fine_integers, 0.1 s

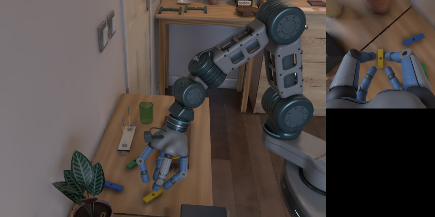R 548 2 56, 33 28 -90, -4 -95 -31, 39, tips 0 -29 158, 29 0 157, 0 29 157, -29 0 157. Base. Camera 571 705 714, -5 -85 -52, -100 5 0
54816,195,5617,-27991,1306,-4705,3926,0,-2894,15760,2879,0,15713,0,2933,15723,-2922,0,15743,0,0,0

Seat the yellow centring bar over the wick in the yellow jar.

54808,159,5512,-27955,1350,-4764,3920,0,-2881,15750,2889,0,15708,0,2944,15719,-2881,0,15734,7,0,-5
